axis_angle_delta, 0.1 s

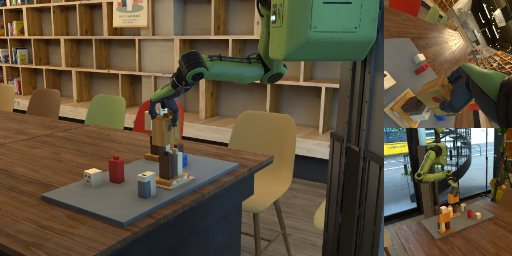R 348 -418 219, -11 -36 -93, 85 -52 10, 39, tips 15 19 124, 24 73 125, 6 73 125, -10 43 56. Base. Camera 380 850 470, -9 -97 -21, -100 9 0

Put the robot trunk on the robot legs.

position: -1.0 -0.6 -0.9; rotation: 0.23 -0.03 -0.97 3.6; gripper: 2.4; thumb: 0.2 2.1 -0.4; index: -0.1 -1.0 -0.2; middle: 0.0 -1.0 -0.3; ring: 0.0 0.0 0.0
base: 0.0 0.0 0.0
